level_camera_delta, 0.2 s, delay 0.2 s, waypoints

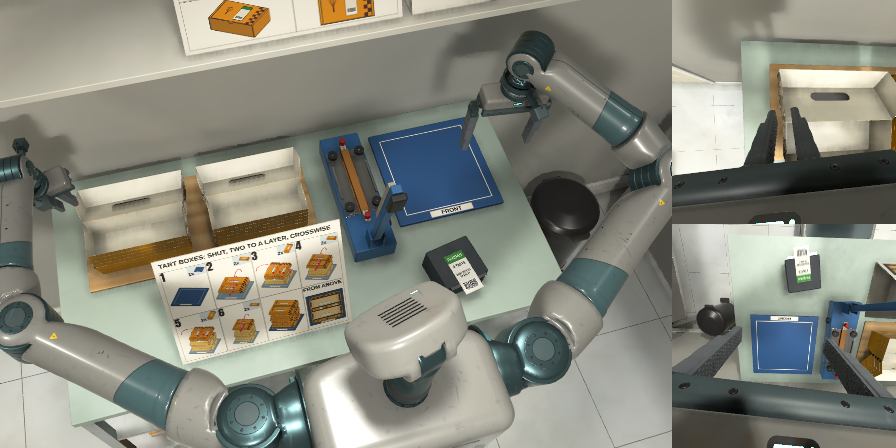R 383 1168 847, 0 100 0, -99 0 -15, 128. L -585 1375 789, 5 95 30, 91 -17 38, 22. Base. Camera 1578, 3 88 48, 100 -3 0

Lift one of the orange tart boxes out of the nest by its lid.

R499500500 L498540521499500499500 B500500500
